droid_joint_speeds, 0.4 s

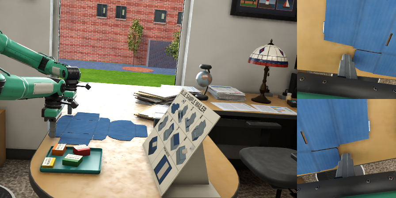R joints 70 52 -89 116 -108 82 -108, 489 -226 18, -1 0 -100, -12 -99 0, 0. L joints 60 36 -74 105 66 -94 59, 536 138 16, 0 0 -100, -12 -99 0, 0. Torso joints 551. Base. Camera 628 -1559 502, 19 96 -22, 98 -17 9

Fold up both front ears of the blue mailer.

[-0.01, -0.06, 0.00, -0.03, -0.02, 0.00, 0.03, 1.00, 0.00, -0.06, -0.02, -0.01, -0.03, -0.01, 0.04, 1.00, 0.000, 0.000, 0.000, 0.000]
